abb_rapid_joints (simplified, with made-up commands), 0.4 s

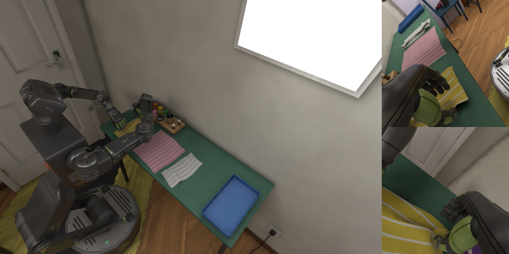R joints 80 -2 -84 51 103 -60 -44, 533 137 51, 0 -1 -100, 1 100 -1, 37, tips 15 21 124, 21 73 125, 4 73 125, -12 73 122, -28 75 109. L joints 65 59 -73 120 97 -60 -36, 361 137 51, 0 0 -100, -1 100 0, 36, tips 15 -21 124, 21 -72 125, 4 -73 125, -13 -73 122, -28 -75 109. Torso joints 334. Base. Camera -48 -836 1076, 53 44 -72, 67 -74 5
T_ROB_R: MoveAbsJ [80.0,-1.9,-83.9,51.0,102.8,-60.2,-44.1], v10, fine, tool0;
T_ROB_R: g_MoveTo 37.1;
T_ROB_R: Set_thumb [15.0,20.9,124.0];
T_ROB_R: Set_index [21.5,72.9,125.3];
T_ROB_R: Set_middle [3.8,73.0,125.4];
T_ROB_R: Set_ring [-12.2,73.3,121.6];
T_ROB_R: Set_little [-28.1,74.6,109.0];
T_ROB_L: MoveAbsJ [65.1,59.1,-73.3,120.4,96.9,-60.5,-35.6], v10, fine, tool0;
T_ROB_L: g_MoveTo 36.4;
T_ROB_L: Set_thumb [15.2,-21.1,124.4];
T_ROB_L: Set_index [21.1,-72.4,125.1];
T_ROB_L: Set_middle [4.0,-72.5,125.2];
T_ROB_L: Set_ring [-12.7,-72.7,121.6];
T_ROB_L: Set_little [-28.0,-74.6,109.2];
Set_torso [334.1];
Set_base [0.0,0.0,0.0];

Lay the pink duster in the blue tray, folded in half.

T_ROB_R: MoveAbsJ [82.6,0.1,-82.5,54.0,103.2,-62.6,-41.9], v100, fine, tool0;
T_ROB_R: g_MoveTo 37.3;
T_ROB_R: Set_thumb [15.0,20.4,124.0];
T_ROB_R: Set_index [21.5,73.1,125.3];
T_ROB_R: Set_middle [4.3,73.8,125.0];
T_ROB_R: Set_ring [-12.1,72.7,122.0];
T_ROB_R: Set_little [-28.0,74.6,108.9];
T_ROB_L: MoveAbsJ [70.0,58.0,-73.1,121.4,99.3,-62.8,-32.1], v100, fine, tool0;
T_ROB_L: Set_thumb [15.3,-21.2,124.4];
T_ROB_L: Set_index [21.1,-72.2,125.1];
T_ROB_L: Set_middle [3.8,-72.3,124.9];
T_ROB_L: Set_ring [-12.7,-72.8,121.6];
T_ROB_L: Set_little [-28.0,-74.8,109.2];
Set_base [-0.1,-0.1,0.0];
